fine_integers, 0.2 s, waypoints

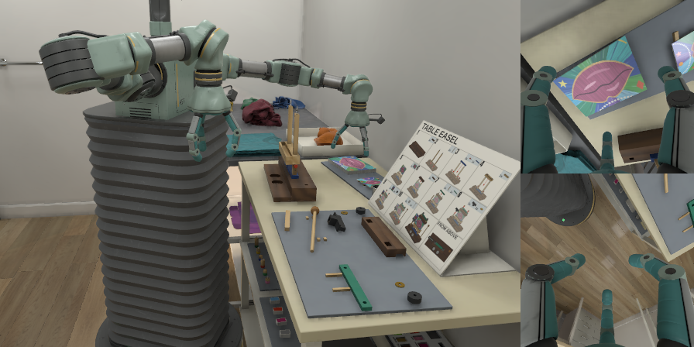R 318 -346 281, 0 0 -100, 71 -71 0, 72, tips 0 -44 147, 38 22 146, -38 22 146. L 595 476 93, 0 0 -100, 57 -82 0, 142, tips 0 85 145, 74 -43 145, -73 -42 145. Base. Camera 694 -1256 571, -25 91 -33, 96 28 2
31829,-34604,28093,28989,12038,6,7160,0,-4446,14701,3766,2205,14647,-3752,2162,14643,59461,47578,9339,29986,9343,-2,14210,0,8493,14506,7372,-4258,14510,-7297,-4204,14494,0,0,0

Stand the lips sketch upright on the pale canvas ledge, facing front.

31826,-34586,28100,28990,12039,8,7155,0,-4467,14699,3773,2173,14665,-3785,2171,14648,59446,47621,8765,29988,9343,-1,14210,0,8524,14496,7360,-4247,14569,-7350,-4214,14465,2,18,-4
